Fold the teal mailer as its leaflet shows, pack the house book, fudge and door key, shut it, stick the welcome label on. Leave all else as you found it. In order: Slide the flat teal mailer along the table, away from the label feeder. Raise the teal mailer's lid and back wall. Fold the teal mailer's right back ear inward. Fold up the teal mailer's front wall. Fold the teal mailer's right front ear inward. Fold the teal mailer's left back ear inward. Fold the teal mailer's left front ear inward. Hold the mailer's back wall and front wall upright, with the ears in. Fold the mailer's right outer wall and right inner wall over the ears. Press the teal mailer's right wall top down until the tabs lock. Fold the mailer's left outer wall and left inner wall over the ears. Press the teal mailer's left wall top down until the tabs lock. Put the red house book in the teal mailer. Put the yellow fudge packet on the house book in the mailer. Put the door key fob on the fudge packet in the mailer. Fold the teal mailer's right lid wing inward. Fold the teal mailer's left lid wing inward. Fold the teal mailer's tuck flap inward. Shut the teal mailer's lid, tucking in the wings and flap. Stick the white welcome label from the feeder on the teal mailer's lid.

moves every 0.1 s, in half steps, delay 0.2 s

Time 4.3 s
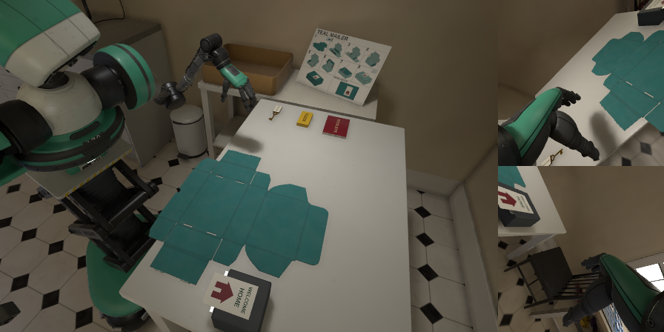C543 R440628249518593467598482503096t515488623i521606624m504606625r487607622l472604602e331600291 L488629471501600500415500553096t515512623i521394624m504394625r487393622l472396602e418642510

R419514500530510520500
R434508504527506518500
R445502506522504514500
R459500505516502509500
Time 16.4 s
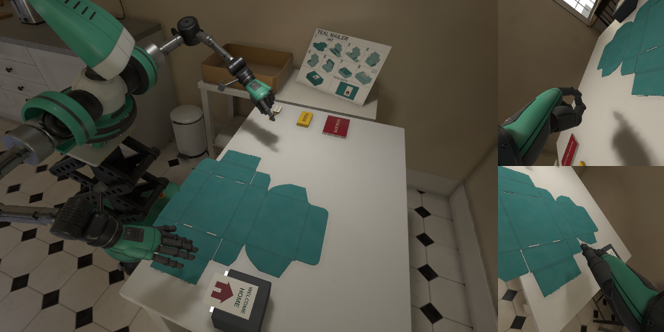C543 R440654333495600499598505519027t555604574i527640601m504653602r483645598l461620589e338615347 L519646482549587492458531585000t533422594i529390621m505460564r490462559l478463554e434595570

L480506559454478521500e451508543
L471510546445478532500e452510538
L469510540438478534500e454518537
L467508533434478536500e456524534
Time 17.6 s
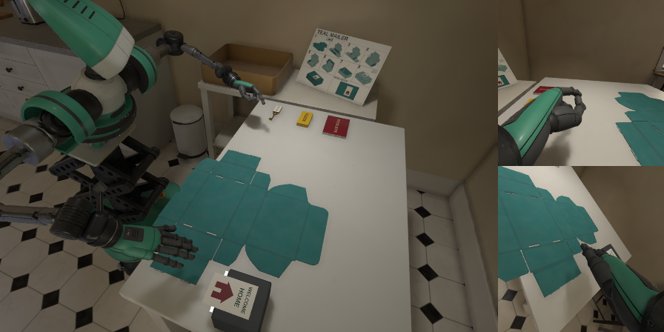C543 R439654333495600499598505519027t555604574i527640601m504653602r483645598l461620589e338616347 L500652501510562422404527510000t533422594i529390621m505460564r490462559l478463554e408616594

L532520487514514493500e530582473
L528532473518518491500e542576462
L526524457519520490500e550560456
L522518440521524491500e557548448
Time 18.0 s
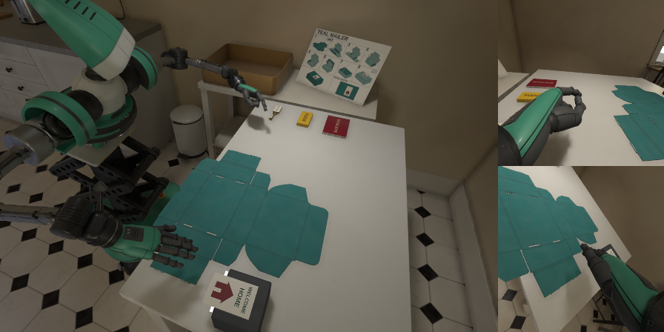C543 R439654333495600499598505519027t555604574i527640601m504653602r483645598l461620589e338615347 L504657500502566425405524518000t533422594i528390621m505460564r490462559l478463554e411634591

L516514428522526490500e563538443
L512504421524528487500e566524440
L507502417527528486500e566514438
L504494417527530486500e562500435
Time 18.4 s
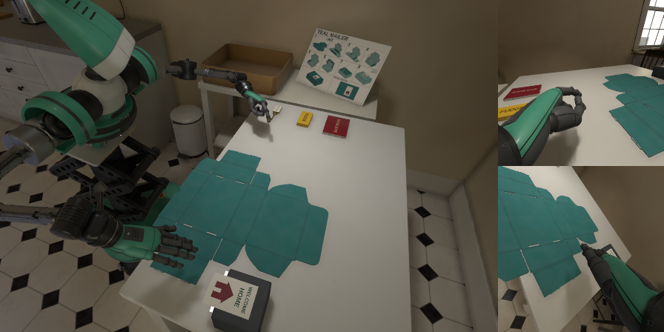C543 R439654333495600499598505519027t555604574i527640601m504653602r483645598l461620589e338615347 L508661487495576436411526538000t533422594i528390621m505460564r490462559l478463554e422644580

L500488419527530483500e560492435
L498484425527528483500e556484437
L495484431528526482500e550480440
L496478436527524483500e545472444
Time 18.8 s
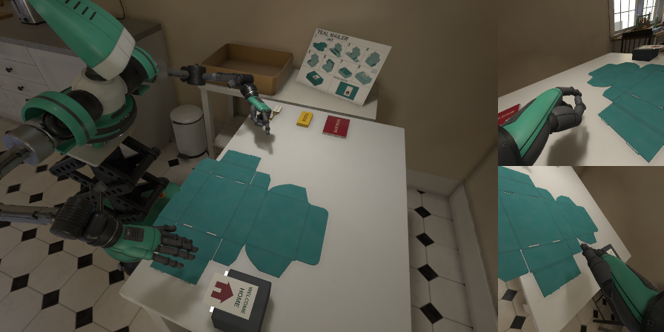C543 R439654333495600499598505519027t555604574i527640601m504653602r483645598l461620589e338615347 L509661471491588453425525561000t533422594i528390621m505460564r490462559l478463554e435645567

L495478444527522483500e539470447
L494478451524520484500e533470452
L495478459523518485500e526470457
L496478468520514485500e521472463
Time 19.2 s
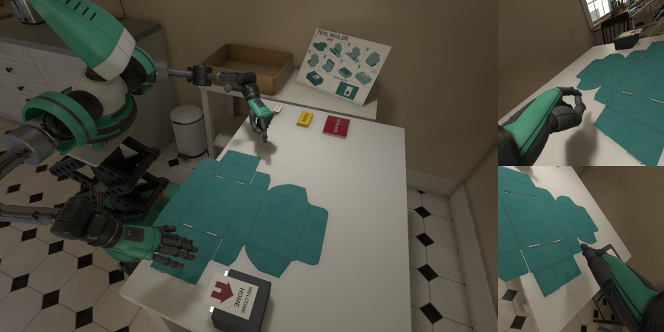C543 R439654333495600499598505519027t555604574i527640601m504653602r483645598l461620589e338616347 L508658459495596472439519577000t533422594i528390621m505460564r490462559l478463554e445640555

L496482473519512487500e516474469
L497486479516508490500
L497488485511506493500
L498492490507504495500
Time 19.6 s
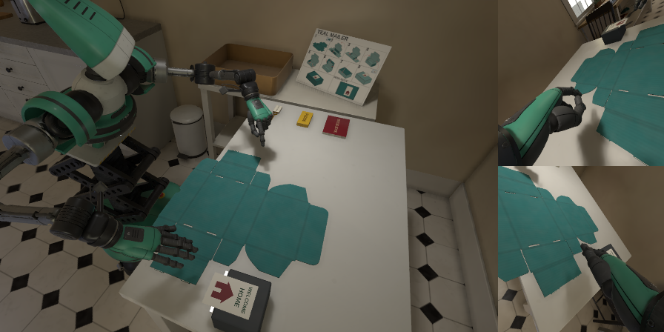C543 R439654333495600499598505519027t555604574i527640601m504653602r483645598l461620589e338615347 L508654453502599486449513585000t533422594i528390621m505460564r490462559l478463554e449635547

L498496496
L500496500501502498500
hold
hold
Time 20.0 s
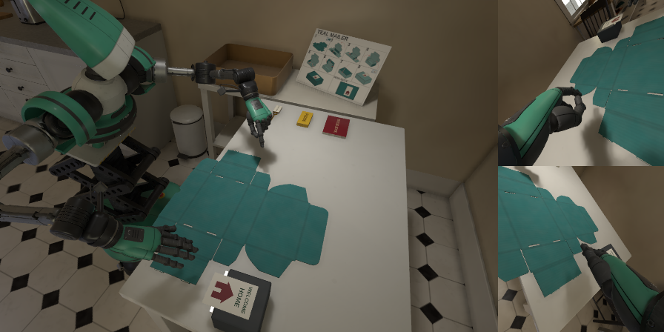C543 R440654333495600499598505519027t555604574i527640601m504653602r483645598l461620589e338615347 L508653452505599491451510587000t533422594i528390621m505460564r490462559l478463554e451632544

hold
R512520507 L498522499
R525540513 L498544499
R534554518 L500560500
R533554517500498500500 L500558500
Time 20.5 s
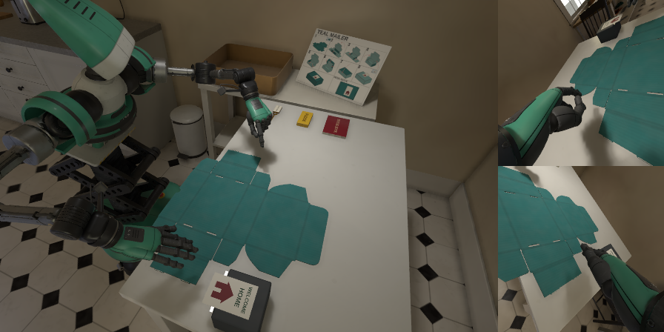C543 R440655333495600499598505519027t555604574i527640601m504653602r483645598l461620589e339616346 L508653452505599491452511587000t533422594i528390621m505460564r490462559l478463554e451633544

R524562515 L497564500
R515566510 L497566500
R507564504500500500500 L500560500e494520508
R503554500 L500546500e495512506
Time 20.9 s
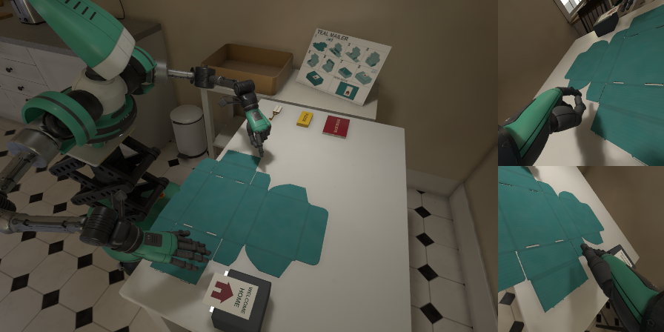C543 R446667337494600499598506520027t555604574i527640601m504653602r483645598l461620589e344626346 L507666452505599491452510587000t533422594i528390621m505460564r490462559l478463554e449638545

R500532500 L500526500
hold
hold
hold
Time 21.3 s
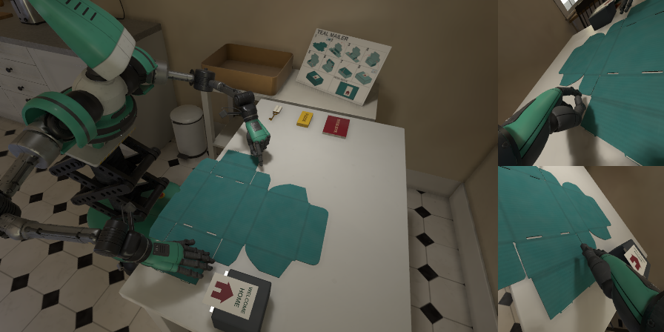C543 R448678337494600499598506520027t555604574i527640601m504653602r483645598l461620589e345628346 L507676452505599491452510587000t533422594i528390621m505460564r490462559l478463554e448641546

R498510499 L499514502
R498520499 L497526503
R497524500 L496530502
R497520503 L494522500
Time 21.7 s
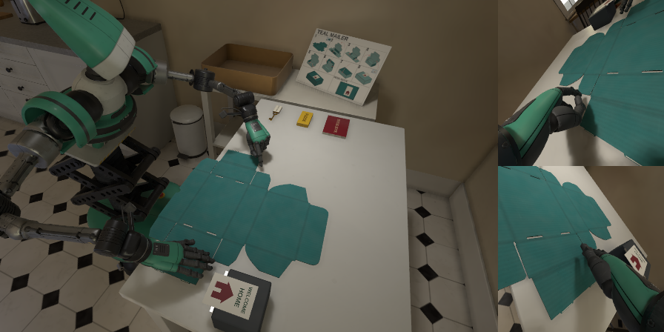C543 R447679337495600499598506520027t555604574i527640601m504653602r483645598l461620589e345628346 L507677452505599491452510587000t533422594i528390621m505460564r490462559l478463554e448642546

R491512508 L487516503
R486506514 L483506504
R489502519 L488502511
R495502525i500503496 L495502519
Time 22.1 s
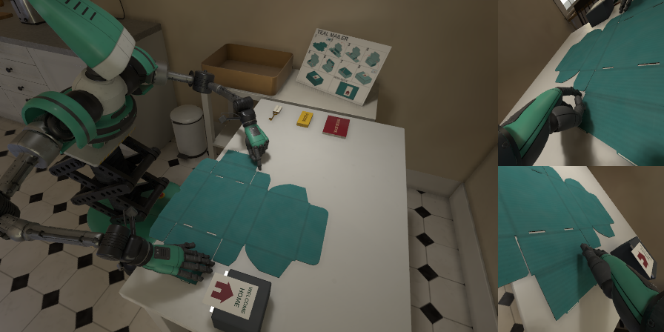C543 R447683338494600499598506520028t555604574i526641600m504653602r483645598l461620589e344628346 L506682452505599491452510587000t533422594i528390621m505460564r490462559l478463554e446644547

R499500536 L501502533
R500500550i501503495 L504500548i501502501
R502500567i501503495 L507500563500500500500i500503501
R503500578500500500500i501503495 L506500573
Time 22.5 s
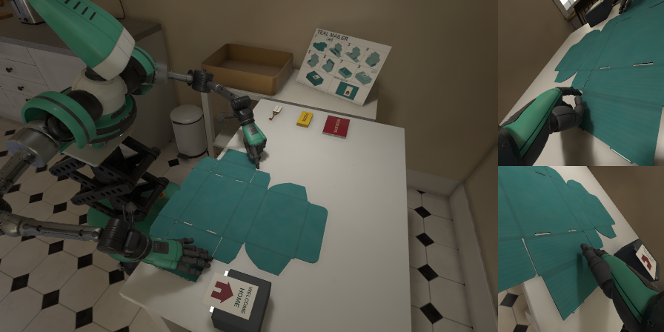C543 R445683342495600499598505519028t555604574i526641600m504653602r483645598l461620589e342625346 L504682456505599491452511587000t533422594i529388621m505460564r490462559l478463554e445644551

R502500585500502500500i501503495 L506502580500502500500i500503501
R499500588i501501498 L506500583e473484553
R500500587i500500499 L506500580502502501500e474482549
R501498582i500501498 L505500578i499503501
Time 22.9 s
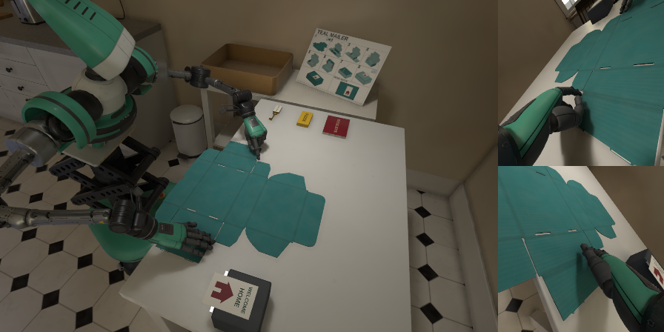C543 R446683357495600499598505519029t555604574i527642599m504653601r483645598l461620589e341624346 L505682470506599490452511587000t533422594i529389621m505460564r490462559l478463554e440644561

R502500572502500501500i500502497m502500501 L506502568
R501500561i500503496 L505502556500502500500
R501500543l499503497e513516500 L503502539
R501500527500500500500i501503495m502497503 L502500525i499503501
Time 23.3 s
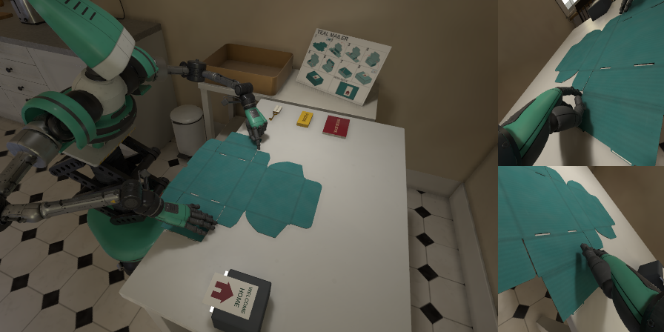C543 R446683374495600499598505518028t555604574i526641600m504654602r483645598l461620589e343628346 L507682485505599490453511587000t533422594i529390621m505460564r490462559l478463554e435641570

R500500513i501503495m502496504 L500502513
Ri501502497m502498502l499502497 L499500504502500501500
Ri500500499m502501499
Rm501501498l500500499
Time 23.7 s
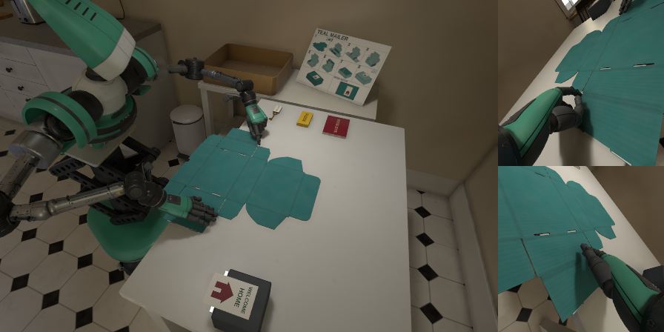C543 R446683380495600499598505517028t555604574i527642599m504653603r483645598l460622586e345630346 L507682491506599490453511588000t533422594i529390621m505460564r490462559l478463554e433640573

R503498497i500500499m501501498 L500498500
R515490482500498497500i500503497 L493480496503504503500
R531480466501496493500i500503496m500501500 L484460491506508502500
R543478458502494491500m499500501 L469452484506516502500i500501500
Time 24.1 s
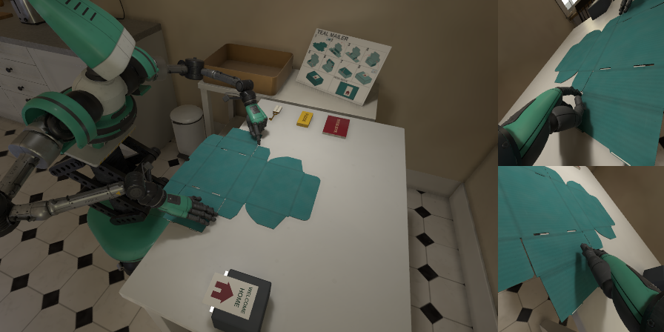C543 R446683380495600500598505518027t555604574i527640601m505653602r483645598l460623585e345630346 L507682491505599490453511588000t533422594i529390621m505460564r490462559l478463554e433640573

R548486459502492491500i500503496 L451460480504522501500i500498499
R556500458503486487500i500503496m499500500 L426472477502528501500
R564510455505480481500 L404478471500530500500e484486523
R570516454508476478500 L395484469500530500500e482486521
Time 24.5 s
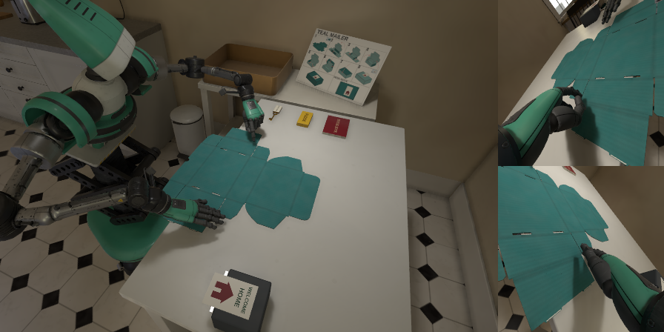C543 R454680373500600501598500522028t555604574i526641600m505654602r483645598l460623585e348634347 L501674489503600493462507592000t533422594i528392622m505460564r490462559l478463554e434638573

R573516457507476480500 L399490468500528500500
R569516461505476481500 L411500469499526502500
R562518466504480483500 L419508472500524503500
R554518470504486485500 L427514472502522501500
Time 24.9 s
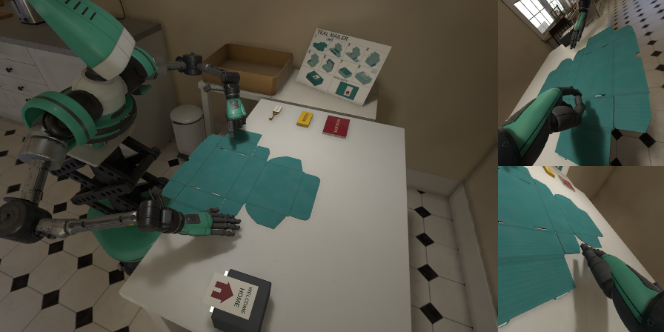C543 R468682364513599507592486536029t555604574i526641600m504654601r483645598l460623585e357644350 L481671483502600493482507598000t533422594i528391621m505460564r490462559l478463554e430635577

R545522475503492487500 L432518472500522500500
R538526480503494490500 L437526473500522500500
R531528482504494493500 L444532476499520502500
R520518488501496496500 L464534483499514502500
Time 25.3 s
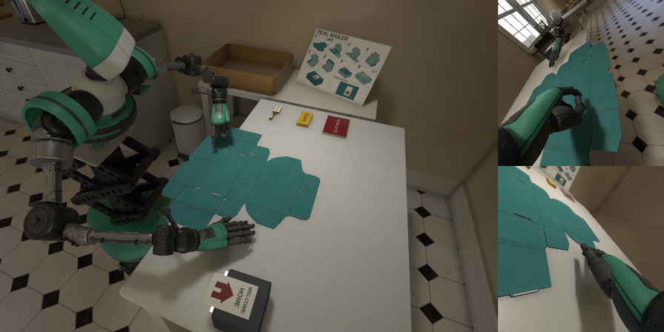C543 R480686358522597513585475545029t555604574i526641600m504654601r483645598l460623585e369651355 L466673477501600493498507600000t533422594i528391621m505460564r490462559l478463554e429637577

L485532493
L498524499
L502516501
R500500500 L502512501
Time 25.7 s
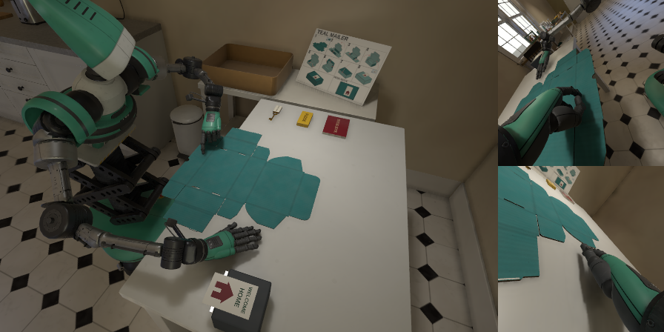C543 R485690356525596515583471548029t555604574i526641600m504654601r483645598l460623585e374654358 L458680473500600492508508599000t533422594i528391621m505460564r490462559l478463554e429640576

L501512498i500501501
L501514498
R502500501501500498500 L500512500i500501501
R511504512504500493500 L500508500
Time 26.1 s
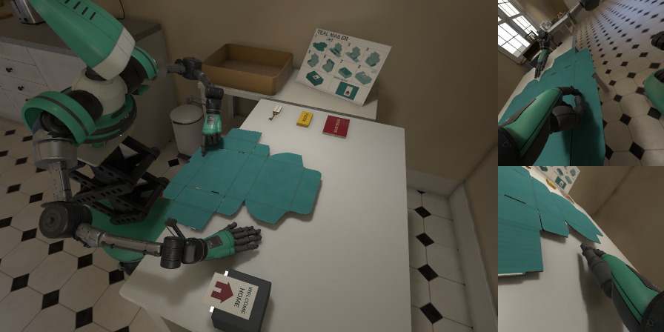C543 R485690356525596515583471547029t555604574i526641600m504654601r483645598l460623585e374654358 L458682473499600492508508599000t533422594i529390621m505460564r490462559l478463554e429641576

R523510522507500488500
R530514530509500486500 L500502500
R531514529509500484500
R531512529509500484500
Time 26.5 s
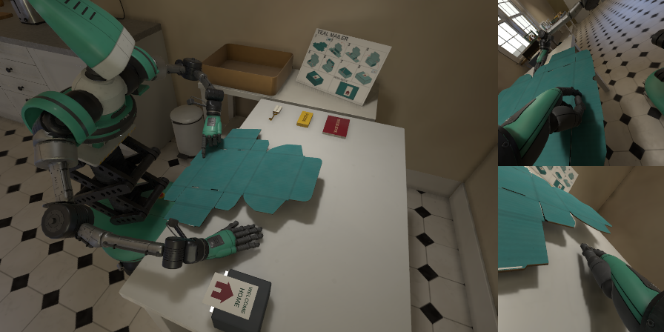C543 R487691358529594517582466547029t555604574i526641600m504654601r483645598l460623585e375655359 L458684473499600492508508599000t533422594i529391622m505460564r490462559l478463554e429641576

R534508528507500485500 Li500500499
R535502530507500485500
R534498528509500486500
R534494528507500488500 Li500501501
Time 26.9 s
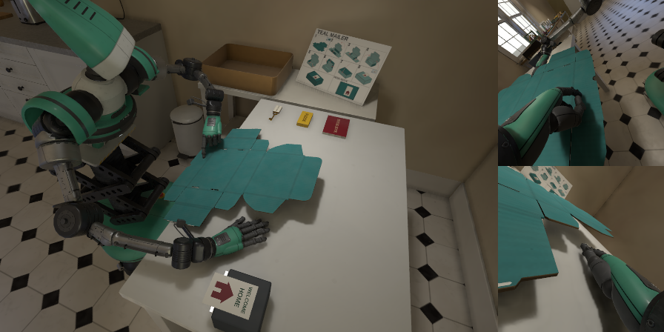C543 R494693364539589523578455544029t555604574i526641600m504654601r483645598l460623585e379660364 L458684473499600492508508599000t533422594i529390621m505460564r490462559l478463554e429641576

R532492527507500488500 L500500500
R521494518 L500494500
L500488500503498500500
L496476499500492500500
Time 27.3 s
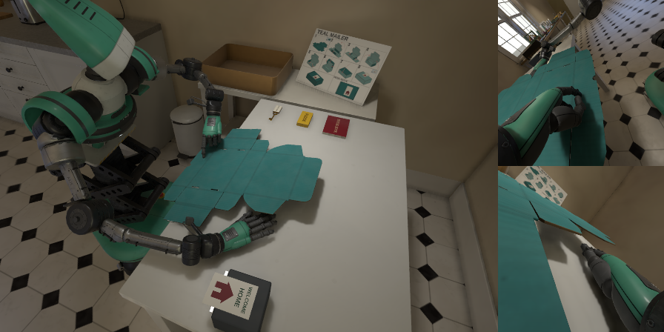C543 R502692371547584528573446542029t555604574i526641600m504654601r483645598l460623585e383662369 L458684473499600492508508599000t533422594i529390621m505460564r490462559l478463554e429641576

Rm500499501 L494470495497482503500e498482509
L496466486493474505500
L501466477492466506500i500499500
L510472464491464508500
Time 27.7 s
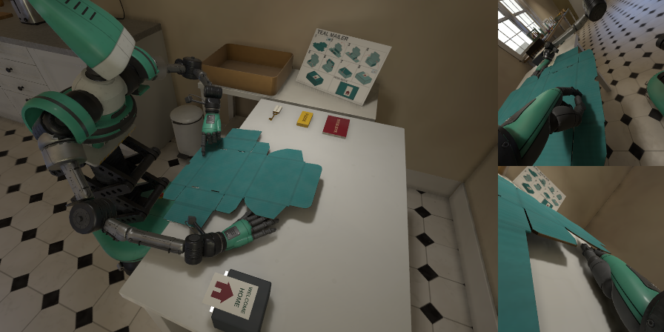C543 R503692371548583528572445541028t555604574i526641600m504654602r483645598l460623585e384663369 L457680473499600492502508600000t533422594i529391622m505460564r490462559l478463554e429640577

Rm500501498 L519474453488462508500
L524482447488462508500
L525490445488462508500
L522504443486462504500
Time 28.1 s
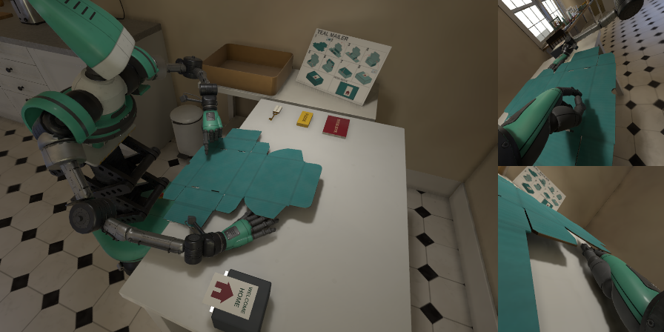C543 R503692371548583528572445541028t555604574i526641600m504653602r483645598l460623585e384663370 L459674466496599485477514596000t533422594i529390622m505460564r490462559l478463554e431640575

L519516446483462501500
Rm500499500 L516528450480464499500
Rm500499501 L512534455480466499500
Rm500501500 L504534470484472500500
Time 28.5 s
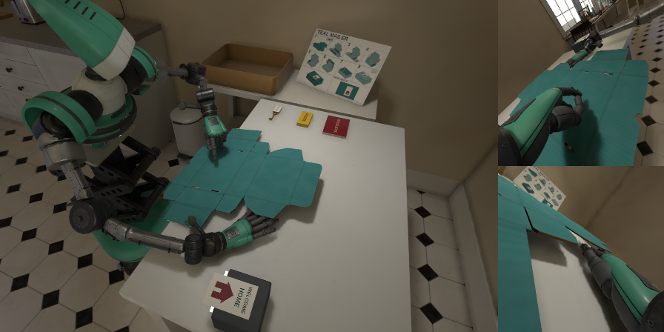C543 R503692371548583528573445541028t555604574i526641600m504654601r483645598l460623585e384663369 L464674454497597475453521585000t533422594i529390622m505460564r490462559l478463554e434645568

Rm500501499 L500532484490482499500
Rm500500501 L498530496496490499500
L498530499
L500530500i500499499
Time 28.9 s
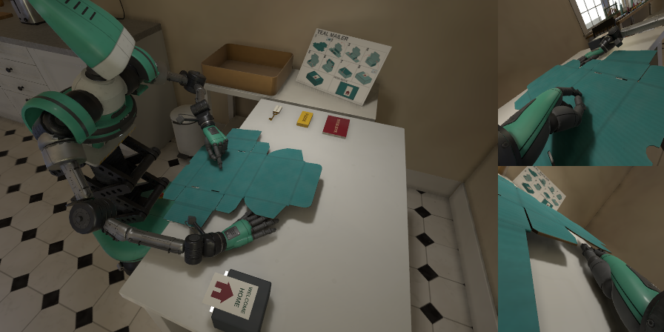C543 R503692371548583528573445541028t555604574i526641600m504654601r483645598l460623585e384663369 L465681447503593464438530572000t533422594i529390622m505460564r490462559l478463554e432654564

Ri501502497m500501499 L500530500
Rm500502498 L499524502i499502500
Ri501503496 Li498504502
Ri500503496 Li498504502
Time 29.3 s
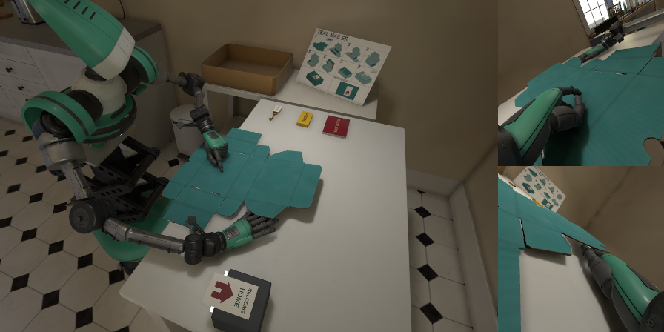C543 R502692371548583528573445541028t555604575i526641600m504654602r483645598l460623585e384663370 L465686447505593463437531571000t533422594i530386619m505460564r490462559l478463554e430656564

Li498505502
Rt501501498 L500510500i498507503
L500512500t500501501
L500516500i498508503
Rt502500498 Li498509504
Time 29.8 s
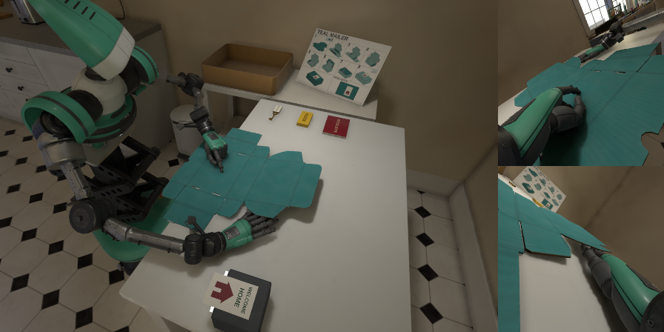C543 R502692371548583528573445541029t555604575i526641600m504654601r483645598l460623585e384663370 L465686447505592462437532570000t533422594i530384618m505460564r490462559l478463554e430657565

Rt503500498 Li498509504
Rt502500498 Li498510504
Li498512505
R500496500
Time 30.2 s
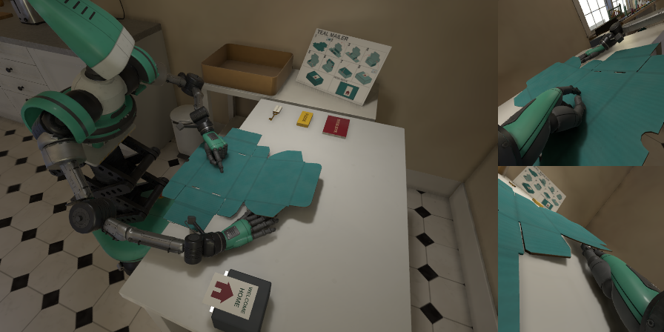C543 R502692371548583528572445541028t555604574i526641600m504654601r483645598l460623585e384663370 L465687446505592462437533570000t533421594i530385619m505460564r490462559l478463554e429657565

R494484500504494498500 Li498513505
R490470499507486501500t500501499 Lt499501501i497515505
R486458501510482503500 Li497516505
R482452503513484506500t501500499 Lt499501501
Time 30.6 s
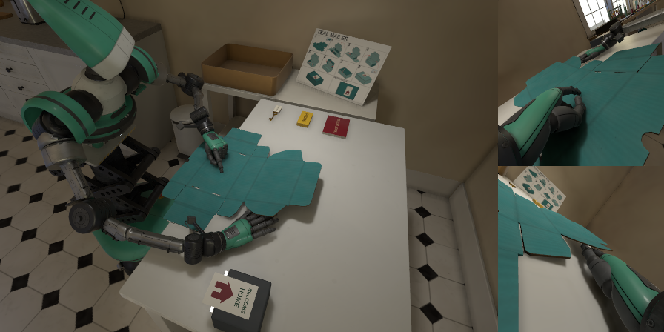C543 R502691372547583529572444542028t555604574i526641600m504654601r483645598l460623585e384663369 L465686446506592461437533570000t533422594i530386619m505460564r490462559l478463554e429657565

R475450508515488507500e494482479 Li497516505
R471444510514488509500t502500498 Li496516505
R468444513514484512500 Li496517506
R467446511512480513500t501501498
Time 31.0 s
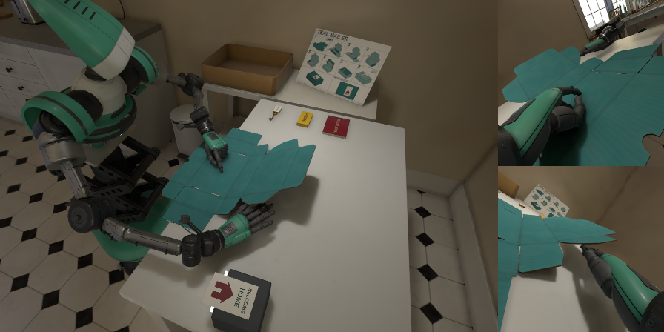C543 R498682373541582540569443545029t554604575i526641600m504654601r483645598l460623585e385659367 L465686446506592461437534570000t532422595i530387620m505460564r490462559l478463554e429657565

R467450509511474515500t503501498 Lt501500501i496518506
R465452507508468515500 Lt501500500
R464456509508464515500 Li496519505
R461464509508464515500 Lt500499499
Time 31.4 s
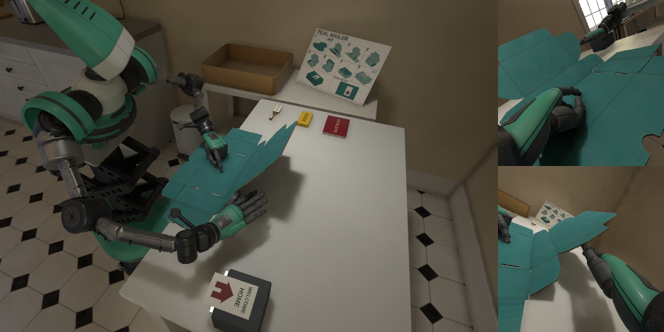C543 R491671375528581551568446550028t553605574i526641600m504654601r483645598l460623585e386654364 L465686446506592461437534570000t532423595i529388621m505460564r490462559l478463554e429657565

R461468509504466511500t504499499 Li496518505
R461472509498468509500t505498500 Li496519505
R461476509495470506500
R461480512495470506500 L499520504
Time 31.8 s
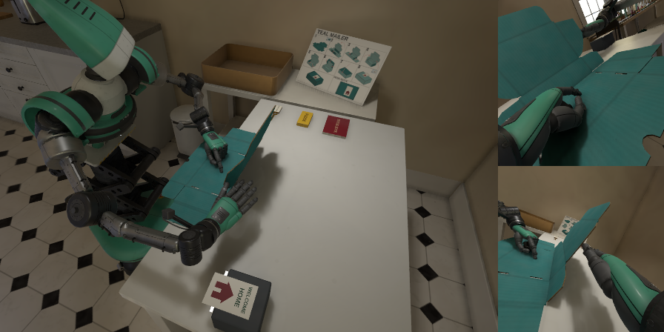C543 R482663377506580559559449563027t554605573i526641600m504654601r483645598l460623585e392647364 L465686446506592461437534570000t533422595i529388621m505460564r490462559l478463554e430657565

R459484515495470506500t504498500 Li496520505
R460488516495470506500t501499500i501502497
R474492512t498500501
R492498506499492502500i503503497
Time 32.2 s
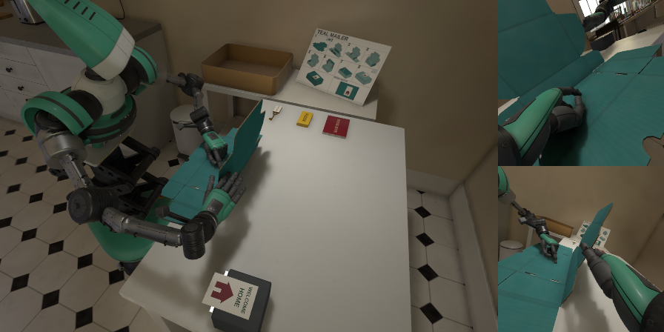C543 R473659379491582556546454575029t558603573i525641600m504654601r483645598l460623585e395644364 L465686446506592461437534570000t533422594i529389621m505460564r490462559l478463554e429657565

Rt498501501 Li496520505
Ri504503495
R500500500i503503496
Ri501499501
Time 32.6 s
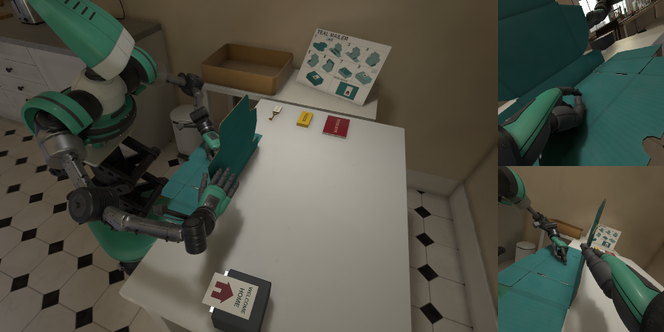C543 R470658381485583554541455580029t556604574i525642599m504654601r483645598l460623585e395643365 L465686446506592460437534570000t533422594i529389621m505460564r490462559l478463554e429657565

Rt500496505i502497503m500483514r500495505l500500501
Rt497489512i501483514m500430525r502457523l501486512
Rt490483516i500474518m501394493r506408508l509440517
Rt480480514i502482512m501412447r507403460l517417486 Li496521505
